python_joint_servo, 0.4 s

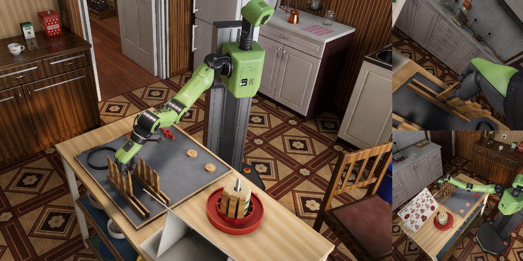R joints 62 44 53 -86 26, 579 -638 164, -3 -7 -100, 48 -88 4, 0, tips 15 36 124, 16 56 125, 6 44 63, -10 42 57. Torso joints 607. Base. Camera 1577 -639 1093, -78 21 -59, 23 97 3
arm.servo_j([1.074, 0.767, 0.919, -1.502, 0.457])
arm.gripper.move(0.000)
arm.move_thumb(0.015, 0.036, 0.124)
arm.move_index(0.016, 0.056, 0.125)
arm.move_middle(0.006, 0.044, 0.063)
arm.move_ring(-0.010, 0.042, 0.057)
torso.move(0.607)
base.move(0.000, 0.000, 0.000)

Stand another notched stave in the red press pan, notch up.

arm.servo_j([1.090, 0.768, 0.913, -1.510, 0.442])
arm.move_thumb(0.016, 0.046, 0.121)
arm.move_index(0.018, 0.046, 0.122)
arm.move_middle(0.006, 0.045, 0.063)
arm.move_ring(-0.010, 0.043, 0.056)
